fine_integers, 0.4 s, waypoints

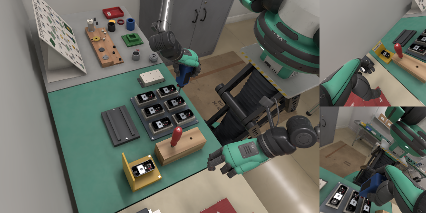R 356 -135 1001, -12 -3 -99, -99 7 12, 36, tips 10 21 124, 22 70 125, 5 73 125, -13 66 122, -27 67 109. L 444 238 1011, -1 -3 -100, -97 26 0, 54, tips 15 -12 124, 23 -81 125, 6 -81 126, -10 -40 66, -21 -40 59. Base. Camera 775 337 1584, -35 -49 -80, -89 45 11
35648,-13528,100139,20676,-22141,-866,3579,1035,2114,12379,2243,7050,12527,467,7335,12538,-1345,6608,12215,-2719,6704,10911,44370,23788,101055,18938,-24760,223,5379,1507,-1223,12434,2349,-8094,12512,613,-8110,12553,-982,-3991,6608,-2097,-3953,5950,0,0,0

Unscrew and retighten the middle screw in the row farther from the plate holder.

35893,-13483,99652,20681,-22142,-867,2052,1681,6216,10775,2085,4766,11813,398,5724,12035,-1346,6516,12209,-2712,6691,10909,44351,23797,101059,18938,-24762,224,5388,1513,-1166,12433,2348,-8111,12514,610,-8114,12549,-984,-3992,6606,-2073,-3953,5963,11,-7,1
